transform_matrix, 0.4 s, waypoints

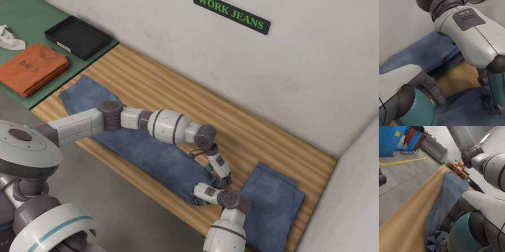R 613 -285 28, 6 25 -97, -17 96 23, 0, tips 22 50 152, 30 71 154, 6 70 154. L 724 -272 34, -12 6 -99, -19 98 8, 46, tips 22 -26 153, 30 -92 154, 6 -94 154. Base. Camera 155 -611 1348, 43 39 -81, 72 -70 4
right matrix: -0.983 -0.174 0.058 0.613 -0.155 0.957 0.246 -0.285 -0.099 0.233 -0.968 0.028; gripper: 0.000; thumb: 0.022 0.050 0.152; index: 0.030 0.071 0.154; middle: 0.006 0.070 0.154
left matrix: -0.975 -0.191 -0.117 0.724 -0.199 0.978 0.062 -0.272 0.103 0.084 -0.991 0.034; gripper: 0.046; thumb: 0.022 -0.026 0.153; index: 0.030 -0.092 0.154; middle: 0.006 -0.094 0.154
base: 0.000 0.000 0.000

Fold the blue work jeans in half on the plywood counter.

right matrix: -0.983 -0.174 0.058 0.613 -0.155 0.957 0.246 -0.285 -0.098 0.233 -0.968 0.028; thumb: 0.023 0.060 0.148; index: 0.030 0.062 0.151; middle: 0.006 0.068 0.152
left matrix: -0.974 -0.191 -0.121 0.724 -0.199 0.978 0.057 -0.272 0.107 0.080 -0.991 0.025; gripper: 0.053; thumb: 0.021 -0.021 0.153; index: 0.030 -0.094 0.155; middle: 0.006 -0.095 0.155
